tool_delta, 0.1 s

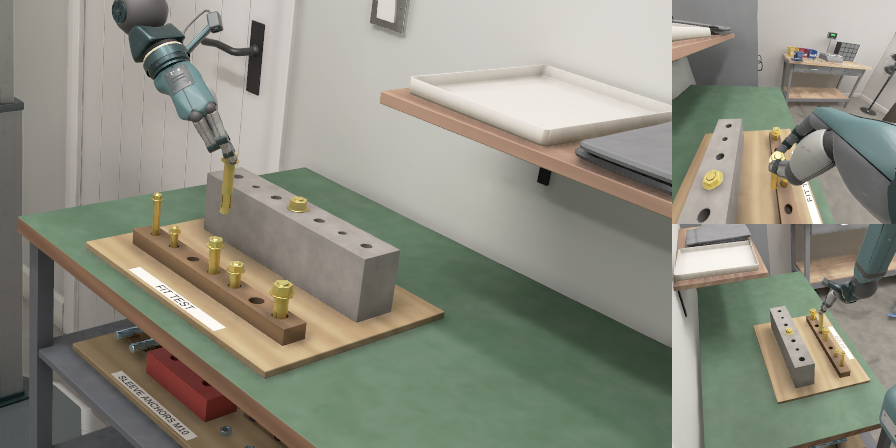R -98 455 1360, 54 84 10, 19 0 -98, 4, tips 15 33 124, 16 60 125, 7 44 65. Base. Camera 657, 4 37 93, 99 -11 0

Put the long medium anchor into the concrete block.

R554504519504500494496t504529487i506470485m500501498 B500500500
